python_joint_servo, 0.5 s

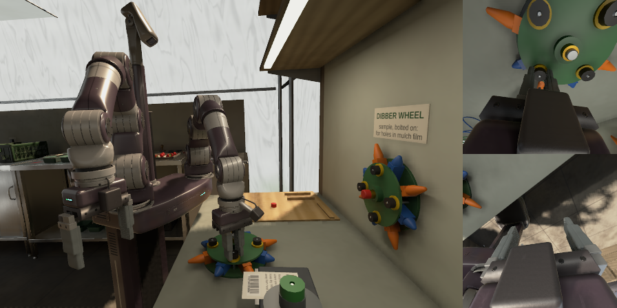R joints 52 -19 41 108 0 49 -52, 230 -403 177, 1 0 -100, 0 -100 0, 94. L joints -47 42 14 79 0 46 -167, 387 -159 57, 0 0 -100, 55 83 0, 23. Torso joints 642. Base. Camera 634 -662 403, -43 89 -15, 90 43 -4
right.servo_j([0.899, -0.334, 0.716, 1.888, 0.003, 0.862, -0.902])
right.gripper.move(0.094)
left.servo_j([-0.816, 0.729, 0.239, 1.374, -0.005, 0.796, -2.909])
left.gripper.move(0.023)
torso.move(0.642)
base.move(0.000, 0.000, 0.000)

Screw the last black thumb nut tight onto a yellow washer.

right.servo_j([0.899, -0.332, 0.717, 1.887, 0.003, 0.861, -0.902])
left.servo_j([-0.815, 0.728, 0.241, 1.372, -0.005, 0.801, -2.591])
left.gripper.move(0.038)
